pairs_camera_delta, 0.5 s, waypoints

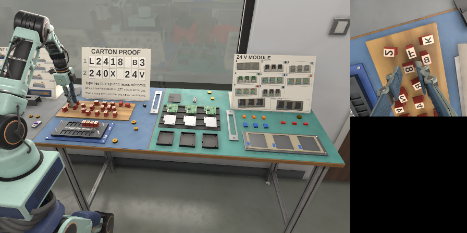R -567 -87 1316, 2 80 59, 11 -59 80, 31. Base. Camera 746, -2 -81 -59

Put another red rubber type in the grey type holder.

position x=+0 y=+12 z=+9 rotation rx=+0.0 ry=-0.4 rz=-0.3 | base forward=+0 left=+0 turn_left=+0.0
